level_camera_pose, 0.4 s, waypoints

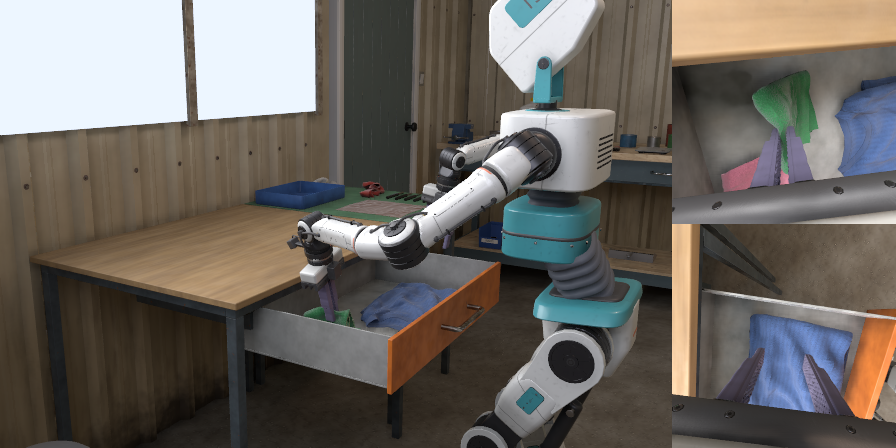R 305 490 1964, -15 98 10, 84 18 -51, 60. L -9 591 1597, 17 95 27, 50 -32 80, 9. Base. Camera 1303, 0 22 98, 100 0 0
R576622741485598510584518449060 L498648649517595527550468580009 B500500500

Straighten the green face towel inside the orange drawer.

L493653643515596524551472581006
